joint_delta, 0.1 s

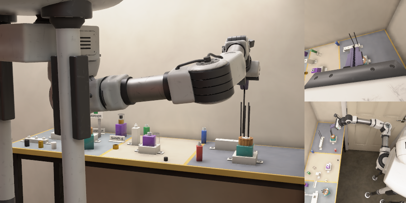R joints 77 97 -78 103 -86 47 8, 848 -138 273, 74 31 -60, 38 -93 0, 3. Torso joints 642. Base. Camera -406 -859 422, 73 67 -14, 68 -74 0

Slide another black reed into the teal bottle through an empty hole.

R492493495481501498484497 B500500500
